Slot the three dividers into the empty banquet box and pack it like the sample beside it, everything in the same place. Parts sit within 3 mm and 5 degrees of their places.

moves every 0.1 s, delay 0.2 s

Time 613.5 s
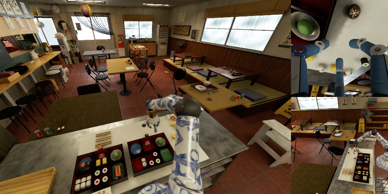C533 R518674404517598510484493598045t500469646i526515647m473515646e537571334

R553506533506505493500t500502500i499500500m501499500
R553506533506505494500t500502499i497498499m503499499
R552506532506505494500t500502500i497498499m503498500
R549507529506505494500t500500501i499499500m501500500
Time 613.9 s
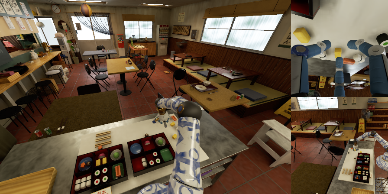C533 R541677418526595515491487599039t500472646i524514646m476514646e541579338

R537509523505504495500t500499501i502501501m499501501
R524511516504502496500m498501501
R512508508
hold
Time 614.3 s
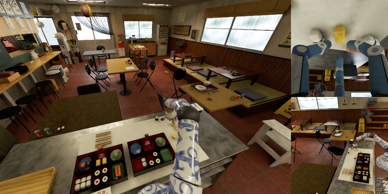C533 R557680428534592519496481598039t500472647i523513646m477514646e543588342

hold
hold
hold
hold
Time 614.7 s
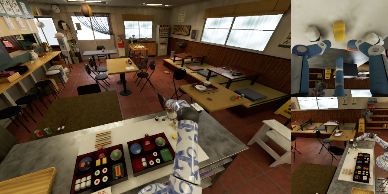C533 R558681429534592520495480598039t500472647i524514647m476514647e543589343

R500510501500501500500
R500518501501502500500
R500519501501502500500e502512504
R501514500
R501507500500501500500
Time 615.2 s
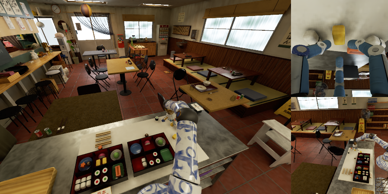C533 R558685429535592520497480598039t500472647i524514647m476514647e543591344

hold
hold
Rt500503500i497499500m502499500
Rt500505500i496498500m504498500
